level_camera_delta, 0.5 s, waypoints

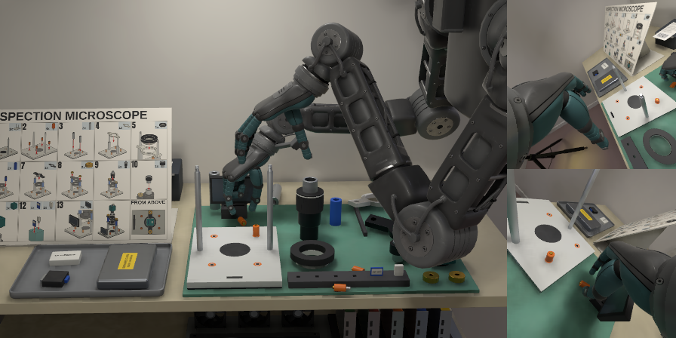R -29 650 1506, 0 100 -1, -93 -1 -37, 17, tips 15 25 124, 15 70 126, 6 43 74, -10 40 66. L 36 433 1246, 0 100 0, 100 0 2, 96, tips 15 12 123, 21 -106 124, 4 -106 125, -13 -107 122. Base. Camera 701, 0 35 94, 100 1 0

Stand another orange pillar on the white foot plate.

R500531501501500500501t500499500i500500500m500500500r500500499 L500500500
